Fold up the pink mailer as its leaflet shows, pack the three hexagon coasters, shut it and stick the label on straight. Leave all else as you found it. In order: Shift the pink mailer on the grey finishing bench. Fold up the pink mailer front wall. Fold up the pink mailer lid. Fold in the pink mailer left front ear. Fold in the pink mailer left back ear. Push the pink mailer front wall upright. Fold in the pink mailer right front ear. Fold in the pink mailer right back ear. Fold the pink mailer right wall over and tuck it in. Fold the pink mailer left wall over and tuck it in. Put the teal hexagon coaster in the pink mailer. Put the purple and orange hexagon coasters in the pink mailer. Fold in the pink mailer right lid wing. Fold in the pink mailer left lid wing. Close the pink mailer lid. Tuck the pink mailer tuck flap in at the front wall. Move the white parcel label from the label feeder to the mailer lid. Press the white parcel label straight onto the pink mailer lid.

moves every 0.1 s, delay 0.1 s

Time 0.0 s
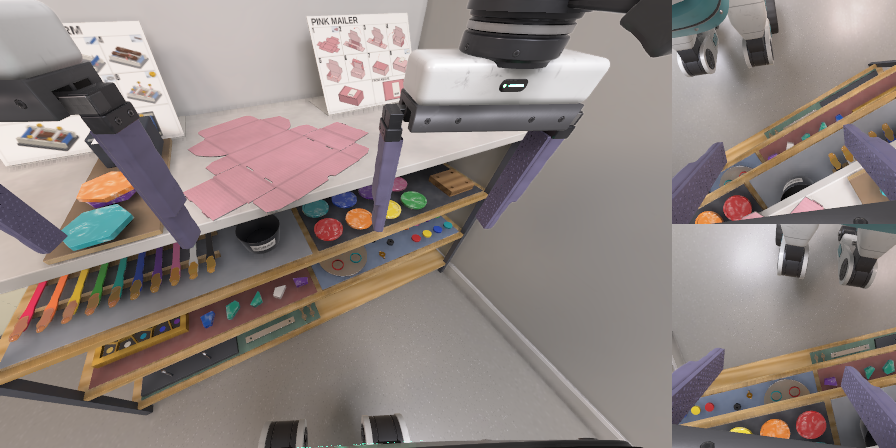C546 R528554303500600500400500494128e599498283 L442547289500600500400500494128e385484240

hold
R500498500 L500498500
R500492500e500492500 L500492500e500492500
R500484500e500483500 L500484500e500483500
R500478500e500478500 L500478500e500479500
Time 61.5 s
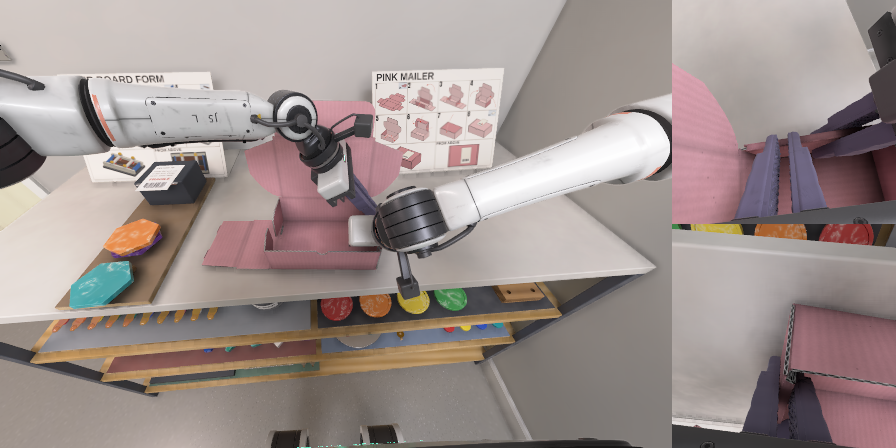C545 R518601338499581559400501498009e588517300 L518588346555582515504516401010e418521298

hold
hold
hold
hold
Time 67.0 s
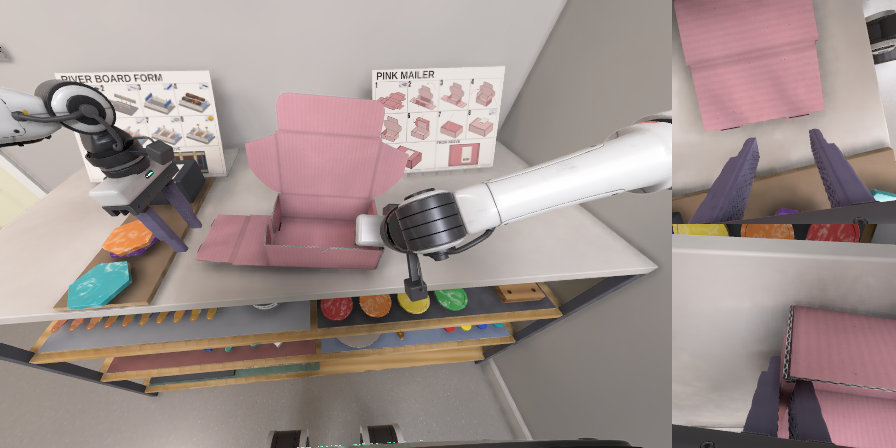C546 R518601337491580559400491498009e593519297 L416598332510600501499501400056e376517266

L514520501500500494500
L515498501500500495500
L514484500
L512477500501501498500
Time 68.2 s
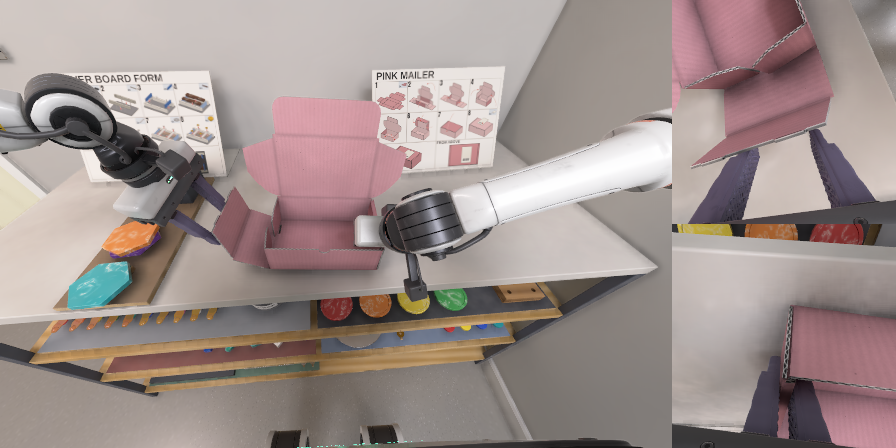C546 R518601337494581559400495497009e592519298 L438588333517594528479532407056e374516262

R499504500500501498500 L518498503513510508500
R499504500499501498500 L519499502512510509500
R499504500500501499500 L521499503512510510500
R499504500500501499500 L522501503511509510500e518487517
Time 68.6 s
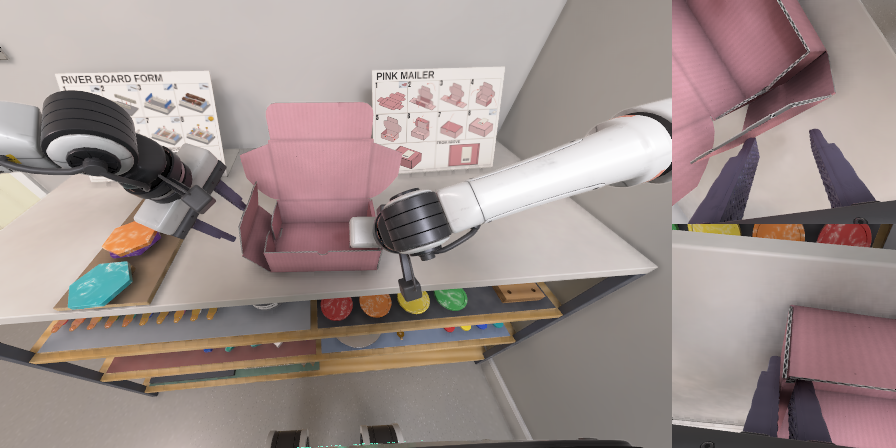C546 R518602337498581559400500497009e588517299 L448586335509587548459547422056e378512266

L524504503510509510500e523487521
L525506503509509511500e527489524
L525507503507510512500
L523506504506510511500
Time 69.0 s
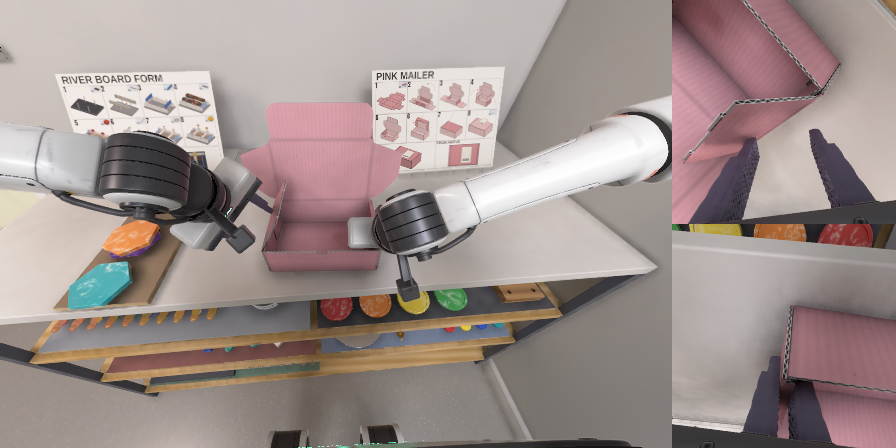C546 R518602337499581559400501498009e587517300 L458587336502580560441549436056e390507276

L517507502504512511500
L510507501501514512500
R499504500499500500500 L506507501499515512500
L505507501499515511500
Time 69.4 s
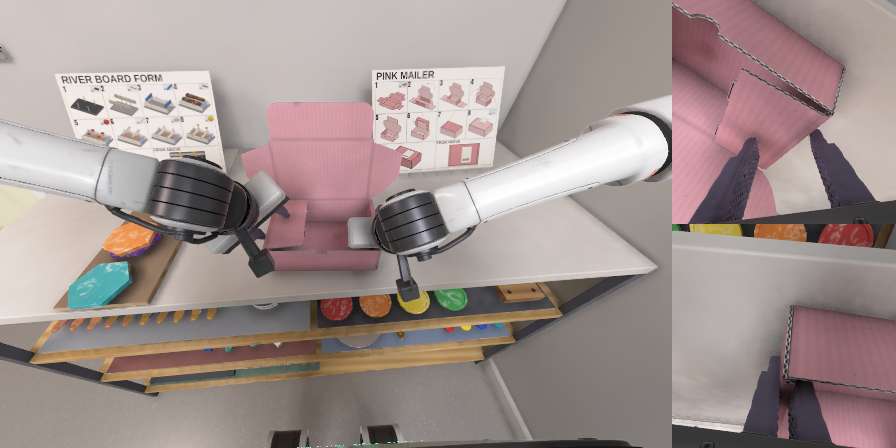C546 R518602337499581559400501498009e587517300 L463589337500578562425541449056e396505280

L504507501500515511500
L503508500500515511500e509494502
L503509500500515512500
L503509500500514512500
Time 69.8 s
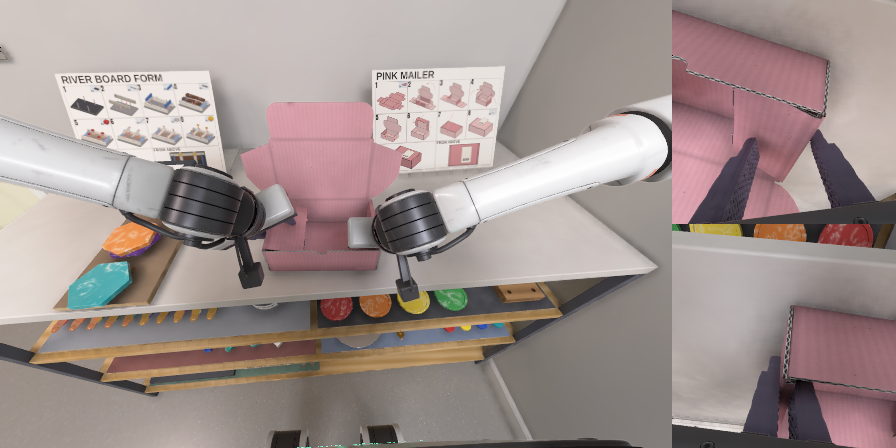C546 R518602337499581559400501498009e587517300 L465593337501578562407524471056e401503282

L503509500499514511500
L502509500499514511500
L502508500500514512500
L502508500500513511500e506503505
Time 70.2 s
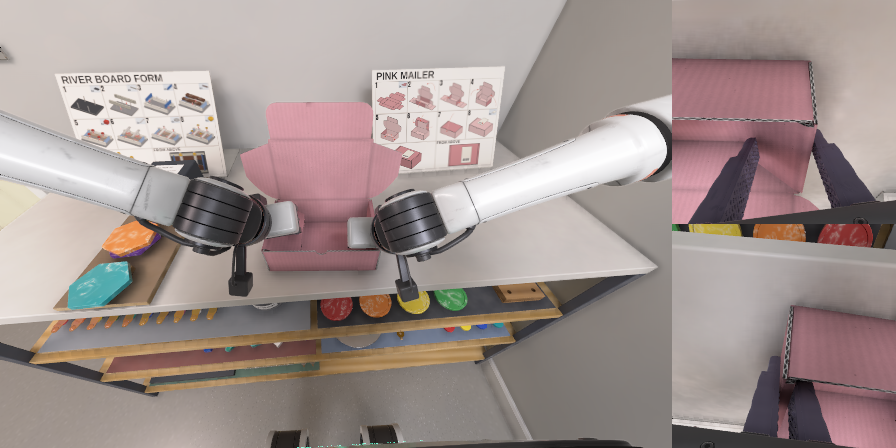C546 R518602337499581559400500498009e587517300 L467596337501579562401510489056e403502283

L501505500500508506500
hold
hold
hold
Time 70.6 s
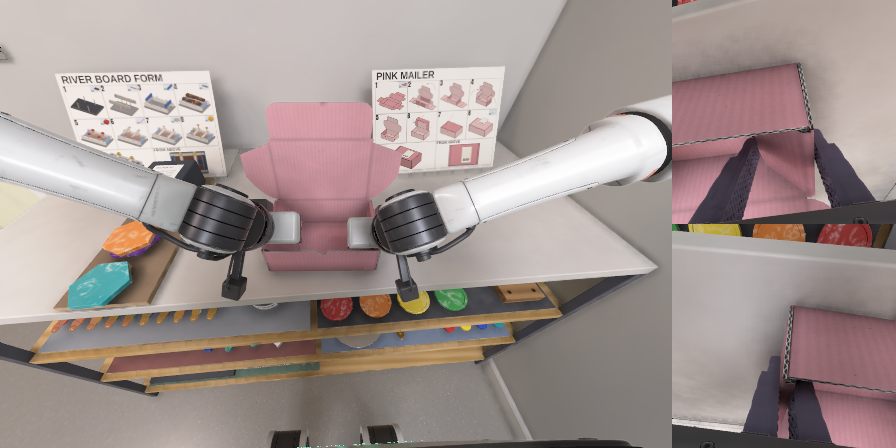C546 R517602337499581559400500498009e587517300 L467597337501578562400502499056e404503284

L494509501498498502490
L488515501496497504490e499509505
L487511501497497504460e495512504
L488504501499497503460e493509501
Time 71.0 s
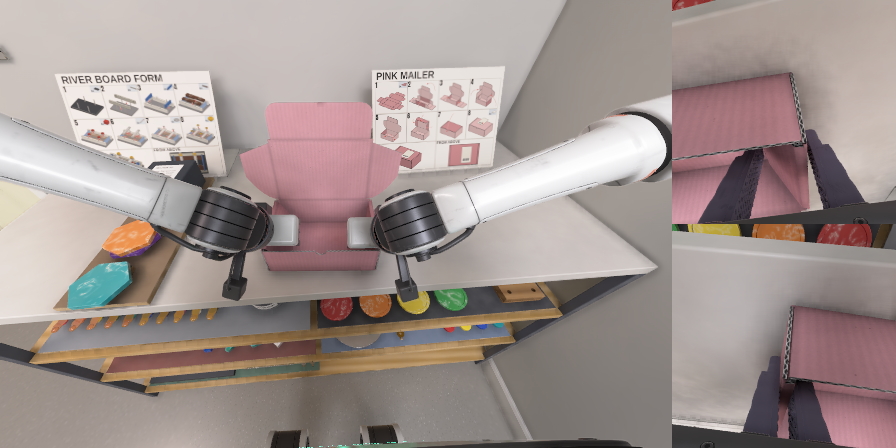C546 R517602337499581559400500498009e587517300 L463601336496581559400498496029e404506285

R501503500 L491500501500498502490
L493501501500498503491
L496500501499498503495
hold
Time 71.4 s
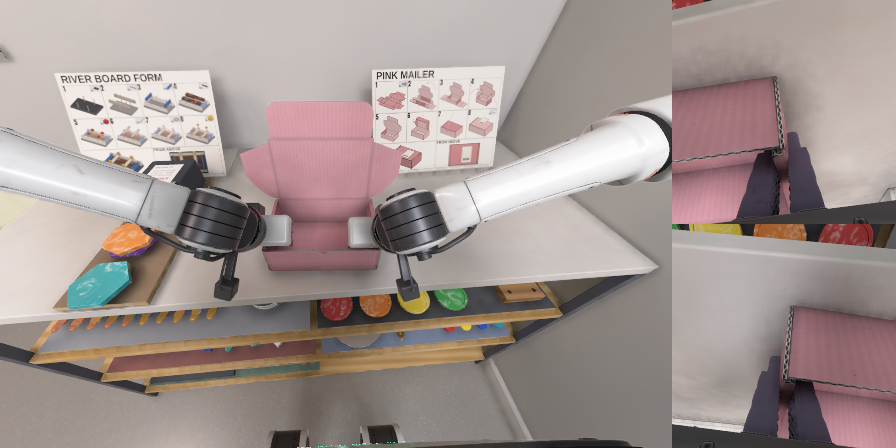C546 R517601337499581559400500497009e587517300 L461600336497580559400499497009e400507284

hold
L499501501500499502487
L498502501500498502500
hold
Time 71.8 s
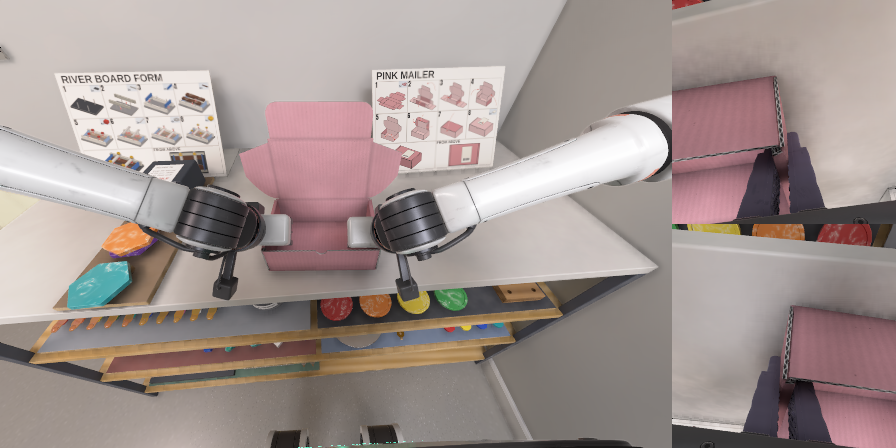C546 R517601337499581559400500497009e587517300 L461600336497581559400499497009e400507284

L498501501
hold
hold
R500500500500500500500
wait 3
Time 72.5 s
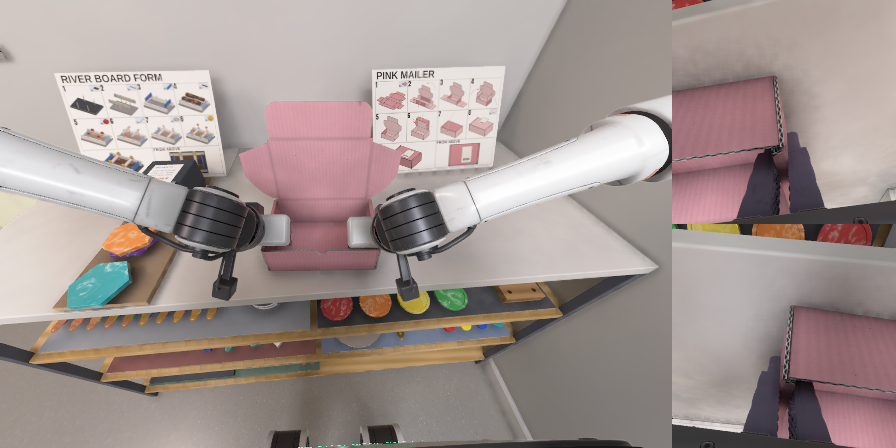C546 R517601337498581559400500497009e587517300 L461600336497581559400499497008e400507284

R500500500500500500523 L499501501500498502510
hold
hold
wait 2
L500500500500499501491
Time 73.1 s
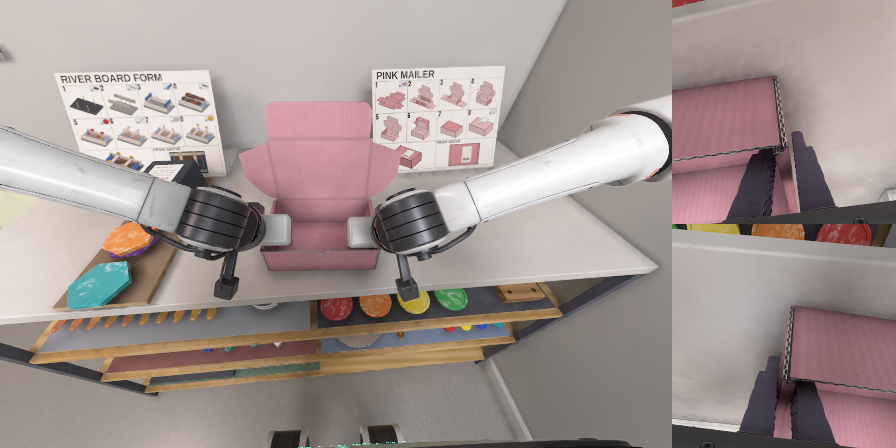C546 R517601337498581559400500497023e587517299 L461601336495581559400498495018e401507284

hold
hold
hold
L499501500500500501497
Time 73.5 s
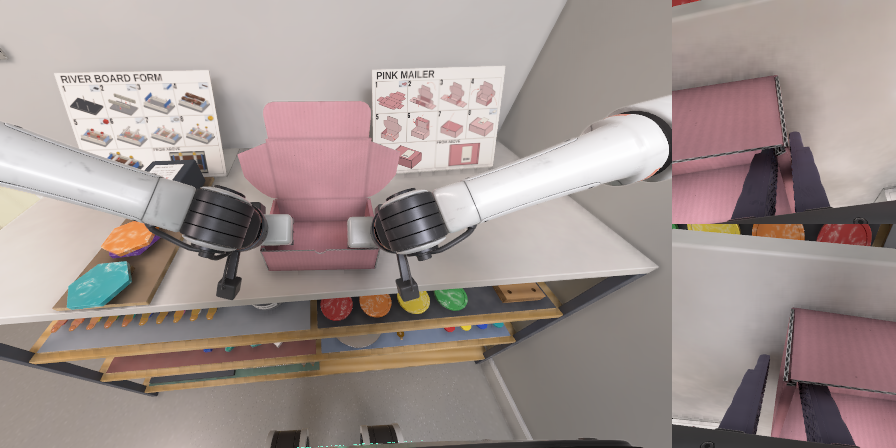C546 R517601337498581559400500497032e587517299 L461600337494580559400497494010e402507285

hold
hold
R501494496500501499500 L500501500500501501500
R501479486499501499500 L501502500500501500500
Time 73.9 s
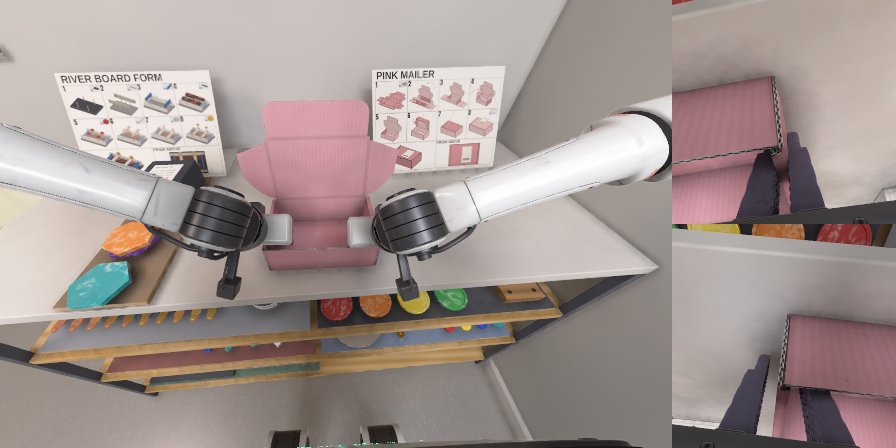C546 R517601337499581559400500497032e587516299 L461600337495580559400498494009e401507284

R501466477 L501502499500502500500
R501460475 L502503499499502500500
R497466481499502502500
R488481493495505507500 L501503500499501500500
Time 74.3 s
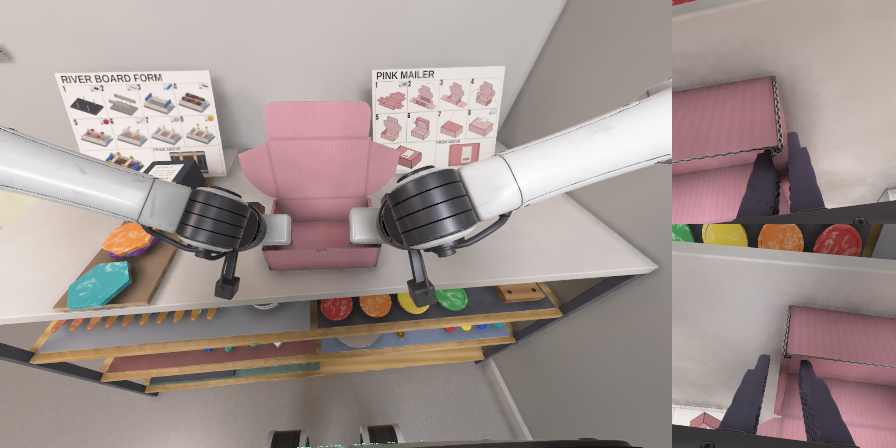C546 R517586328499581559400500498032e589507295 L461601337497580559400499496009e400507284

R480493504492507512500
R477497508491508514500
R477498508491508514500
R477497508491508513500e498506504
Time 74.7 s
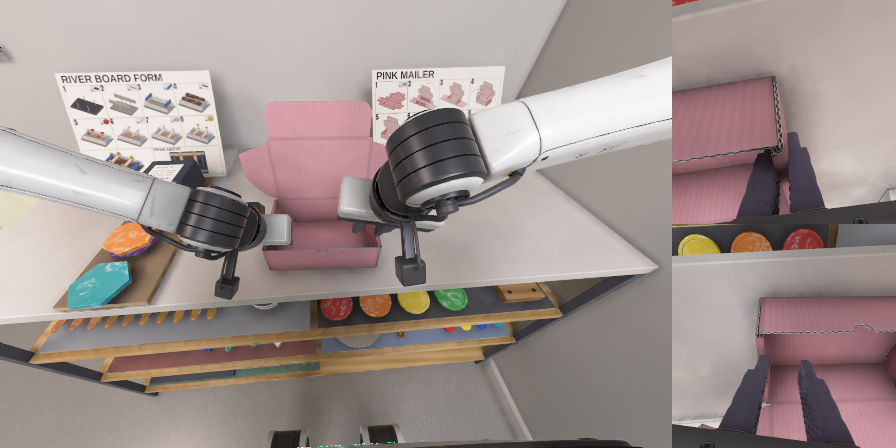C546 R509582328490586549402483510032e589510296 L461601337497580559400499496009e400507284

R477497508491508513500e498506504
R476496508492508514500e498508504
R475497508492508514500e496509505
R473497509491508513500
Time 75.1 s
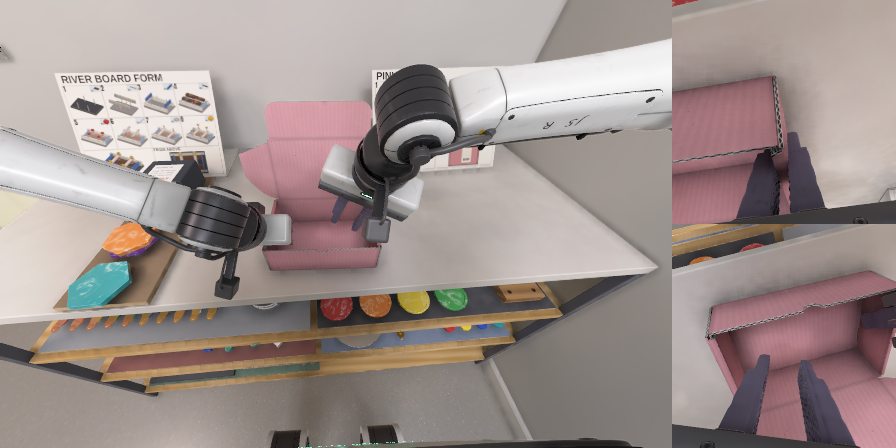C546 R499581332478589539409466526032e587513298 L461600337497580559400499496009e400507284

R469499511490508513500
R465500513489508512500
R462500514489507511500
R460500515489507511500
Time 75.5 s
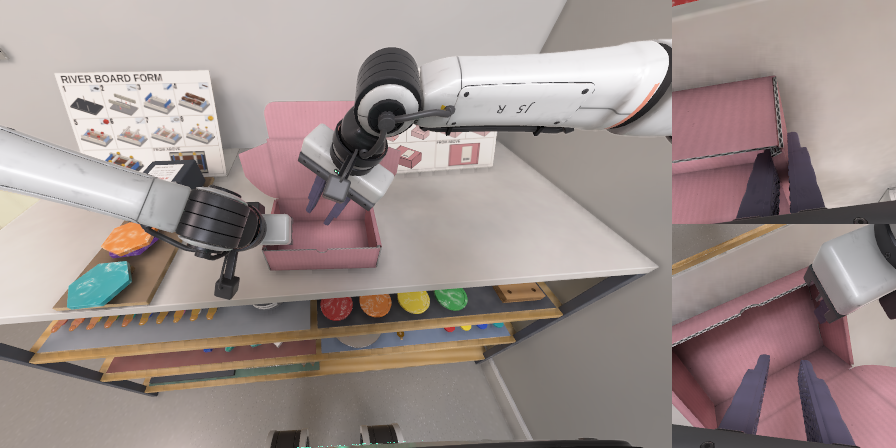C546 R484580336466590528421457543032e579519303 L461600337497580559400499496009e400507284

R459500515488508512500
R459500515488508512500
R462502514490507510500
R469508512492506508500
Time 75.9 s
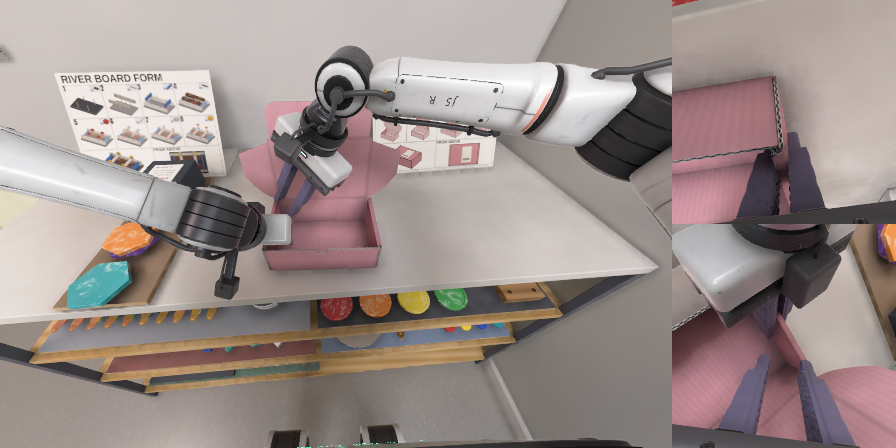C546 R466580343454587516435454560032e566526307 L461600337497580559400499496009e400507284

R479514508494504506500
R490518504498502504500
R498519502
R501521501
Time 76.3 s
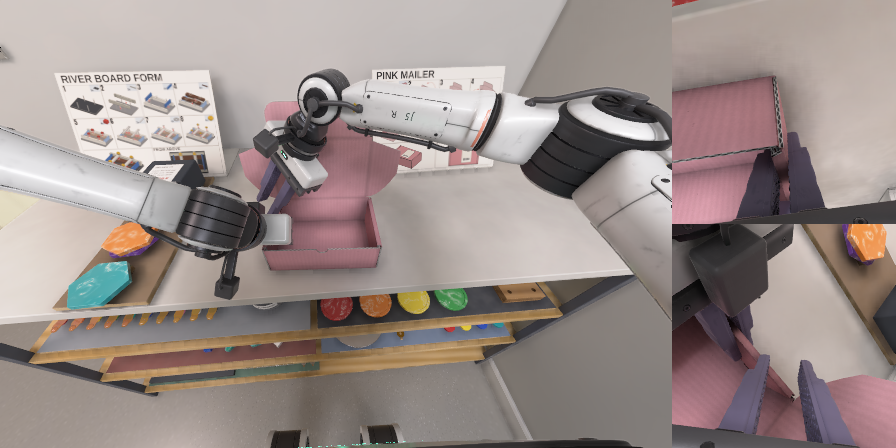C546 R458585346447584512441454567031e562531308 L461601337497580559400499496009e400507284

R501526501
R501526501 L501503500
hold
R500525501500500497500
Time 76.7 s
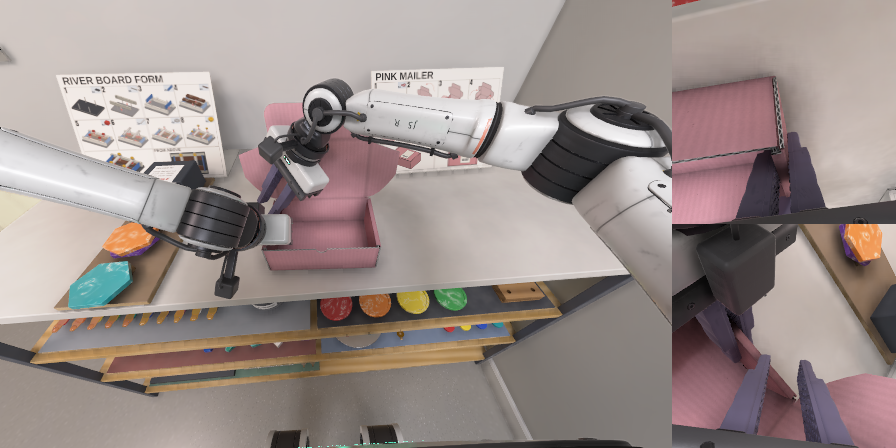C545 R458586346446583512442453567030e563532309 L461601338497580559400499496009e400508285

R500524501
hold
L499502502500500500500
hold
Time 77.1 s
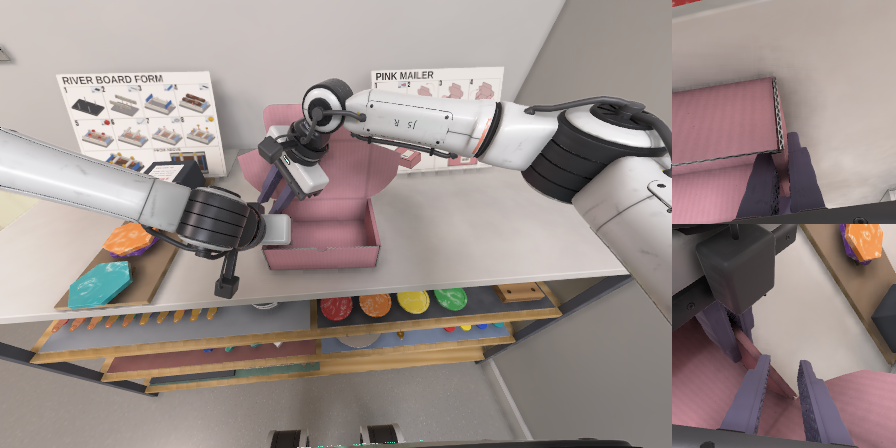C545 R458586346446583512442453567030e563532309 L461601337497580559400499496009e400508285

hold
hold
L499502502500500500500
hold
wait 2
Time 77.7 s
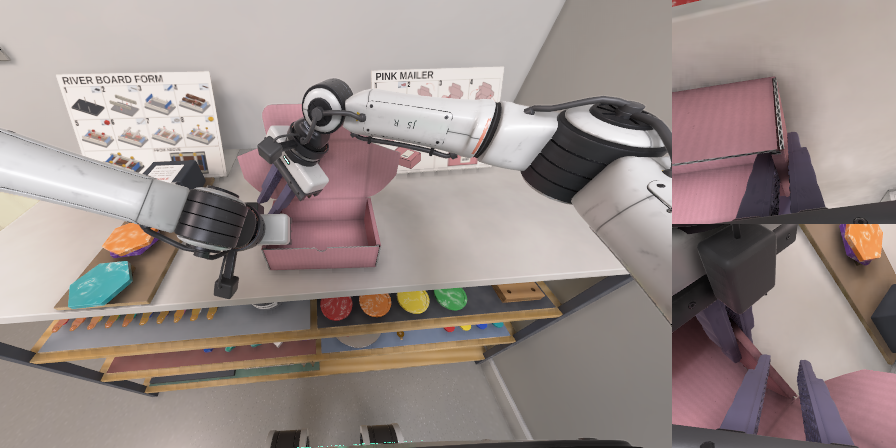C545 R458586346446583512442453567030e563532309 L461601338498580559400500496009e399508285

R510503496 L500502501500500501540
R521484490 L501502500500501501540
R534475486 L500502500500501501540
R545475486 L501500500500500500540
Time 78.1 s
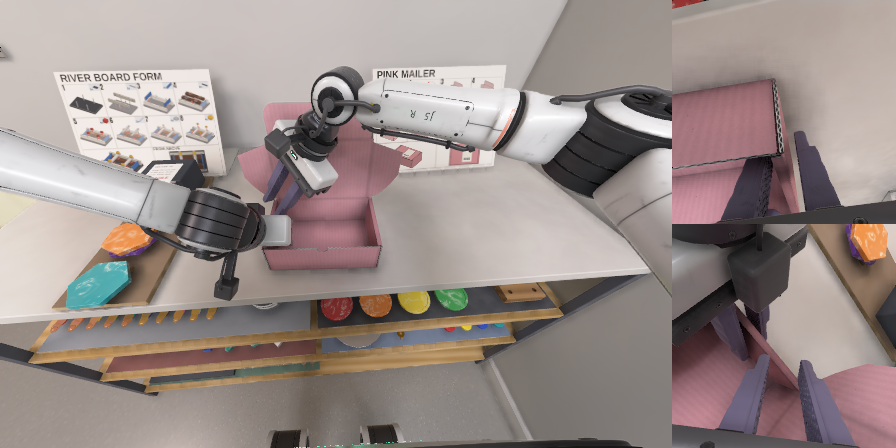C546 R464581342448584512442454567032e567530307 L461601336497581559400499497035e400507284

R551484487 L501499500500500500540
R552489488 L500497499500500500540
R553491487 L500480489500500500540
R552490486499501499500e544496476 L500461479500500500540
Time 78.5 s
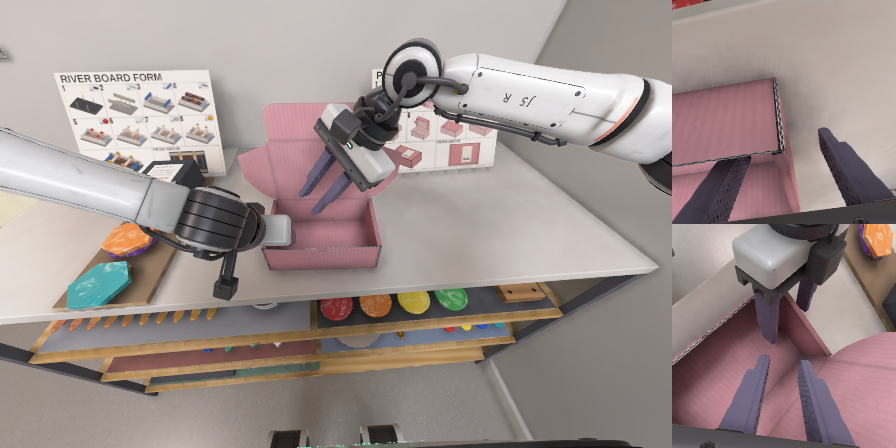C546 R486575337448584513442454567032e588527301 L461600335497581559400499497085e400507284

R550492483499506496500 L497454477499499500533
R546495481498512494500 L491459481497498500500
R539498481498515492500 L474476495491496499500
R534498481498516491500 L457493509486493498500
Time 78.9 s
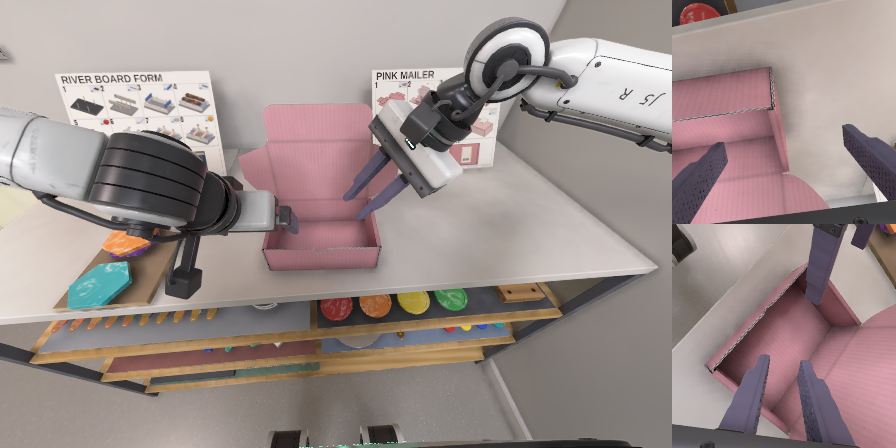C546 R509572329456588519450458576032e607524289 L456581328496584554400500494126e391498271

R531499481498517491500 L449501514485491497500
R531499481498517492500 L448502512485491498500e479513484
R531499481498517492500 L447502506486490498500
R531499481497517492500e506487488 L447502498489489499500e478521485
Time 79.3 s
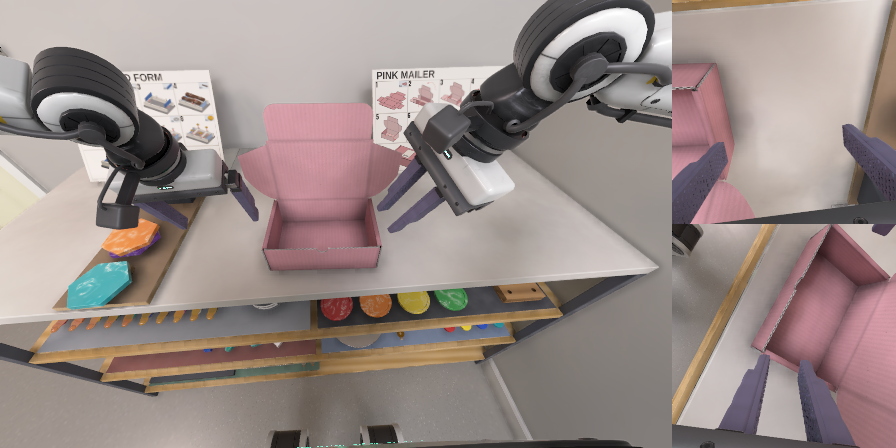C546 R523570321473593526467465588032e613519282 L433581332495594533402502480126e380504262

R530498481497517492500 L448504488492488499500
R530498480498517492500 L450506481495487499500
R531499480498516492500 L453506475498487500500e475527468
R529498482498515492500 L455508470499487501500
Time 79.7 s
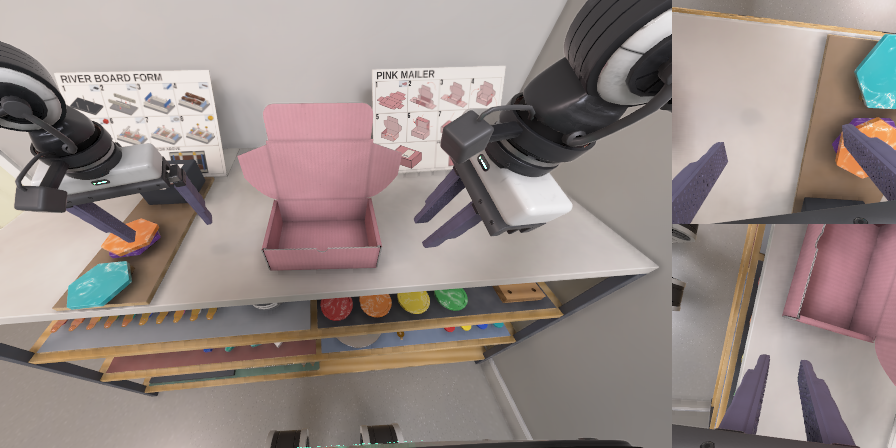C546 R537570312491595528487471595032e616515277 L411583324492597523408501461126e369516250

R517498488498510495500 L456508468499487501500
R506500495499504498500 L456507468500487501500
L457508468500487501500
R500500500500500499500 L460507470500488501500
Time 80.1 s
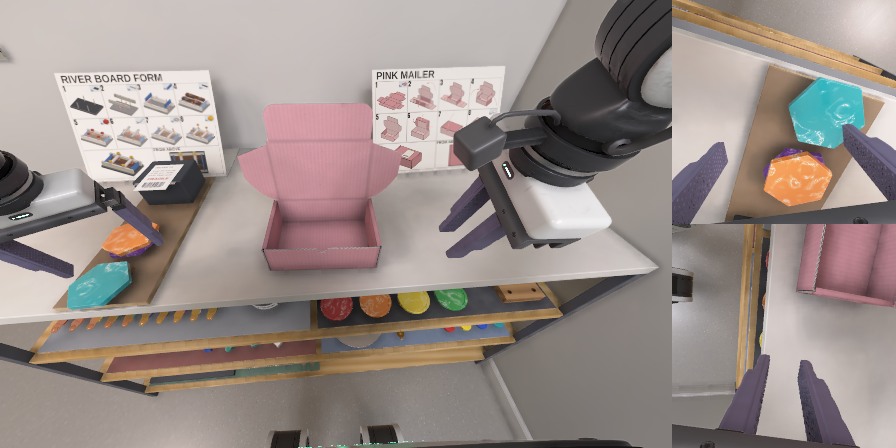C546 R542569309498596528495472596032e616514276 L392587309488597521417501444126e361531231

R500500500 L475504482500492501500
L492501494
hold
hold
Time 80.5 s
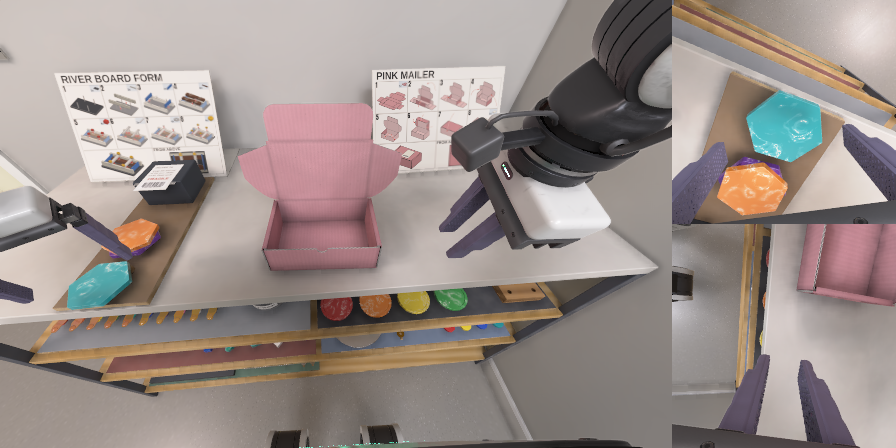C546 R542569309498596528495472596032e616513276 L385588304486597520421501438126e360537225

hold
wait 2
L499500500
hold
hold
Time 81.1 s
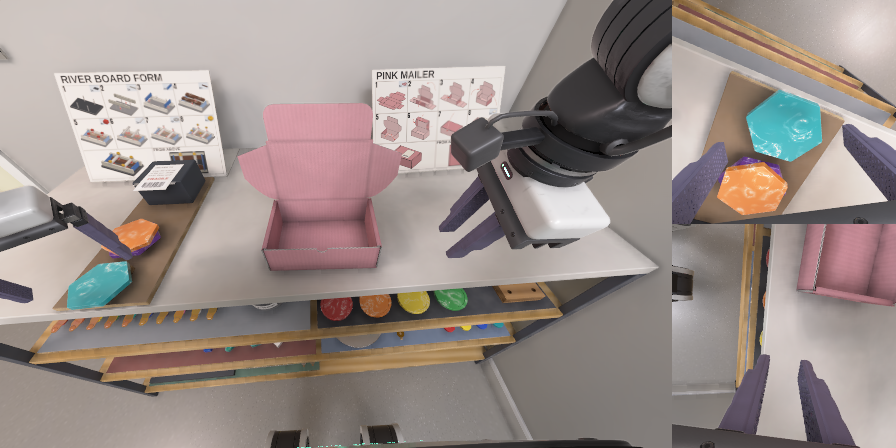C546 R542569309498596528495472596032e616513276 L385588304485597520421501438126e361536225

hold
L497514504
L494527507
L493529506
L495524505500500500500
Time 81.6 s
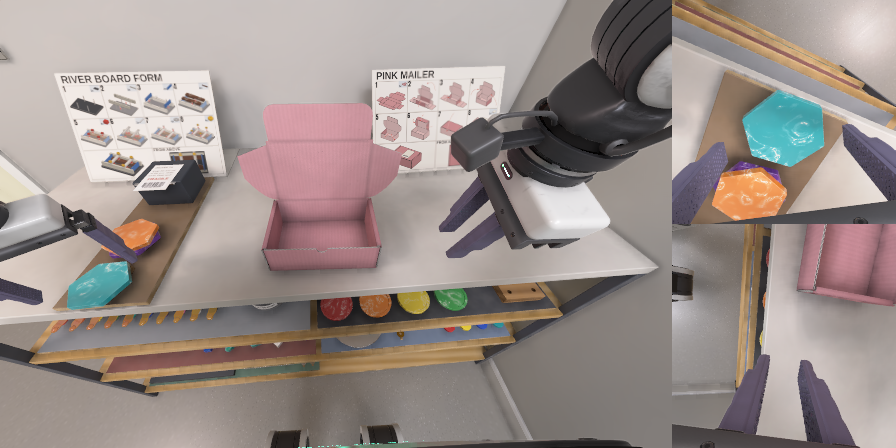C546 R541569309498596528495472596032e616513276 L384594306485597519421500438126e360537226

L498514503
hold
hold
hold
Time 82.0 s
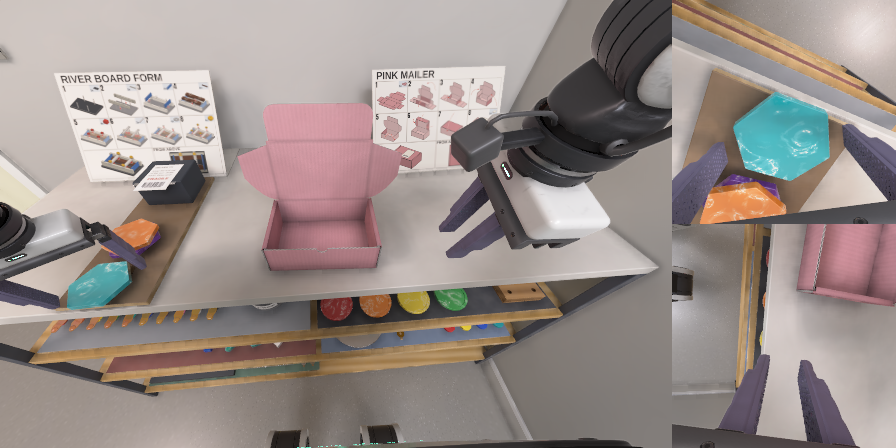C546 R542569309498596528495472596032e616513276 L383600307485597519421500438126e360537226

hold
L500500500500500500460
L500500500500500500460
L500500500500500500460
hold
L500500500500500500461
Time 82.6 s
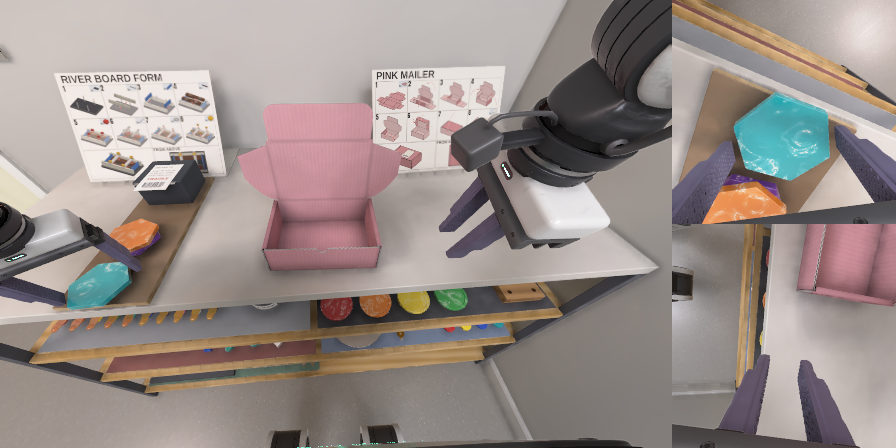C546 R542569309498596528495472596032e616513276 L383600307485597519421500438093e360537226

hold
L500497500
L501481498
L505466498500501500500
